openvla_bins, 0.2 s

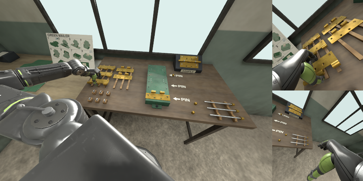R 476 107 179, 0 64 76, 60 -61 51, 96, tips 15 -12 123, 21 106 124, 4 106 125, -13 107 122, -28 104 102. L -288 -70 693, 0 66 75, -12 75 -65, 37, tips 14 -11 124, 15 -82 125, 6 -44 65, -9 -41 58, -21 -41 52. Base. Head 37 50. Camera 1324, 0 -64 -77

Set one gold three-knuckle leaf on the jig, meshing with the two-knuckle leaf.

128 128 128 128 128 128 255 128 128 128 128 128 128 128 128 128 128 128 128 128 128 128 129 115 112 128 128 128 58 128 128 128 128 128 128 128 127 127 127 127 127 128 128 128 128 128 128 128 128
